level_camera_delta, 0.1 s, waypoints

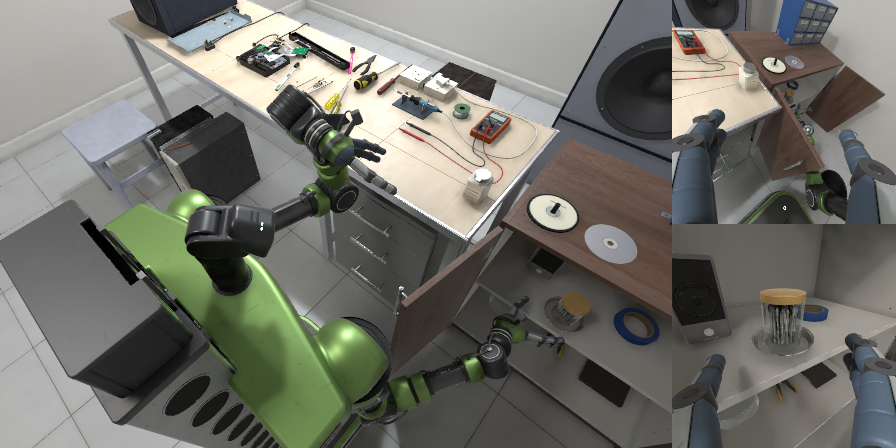R 577 1087 421, 94 18 28, 30 -10 -95, 126, tips 0 -75 146, 12 74 147, -12 74 147. L 79 568 561, 83 55 -5, 10 -24 -97, 126, tips 0 72 147, 12 -72 147, -12 -72 147. Camera 1583, -3 80 59, 100 4 0

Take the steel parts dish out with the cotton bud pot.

R500499500500500501500 L542502465503516491490t500492503i500507502m500507502
